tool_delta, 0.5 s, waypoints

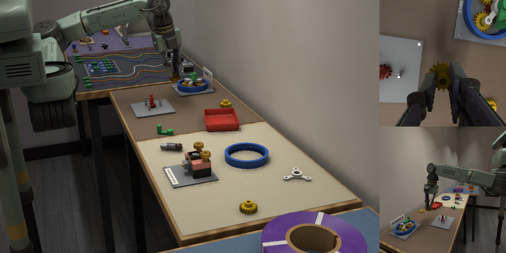R -74 472 1595, 13 97 18, 89 -20 42, 16. Base. Camera 592, -2 39 92, 100 4 0

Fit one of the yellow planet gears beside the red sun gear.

R517410497523494447494 B500500500
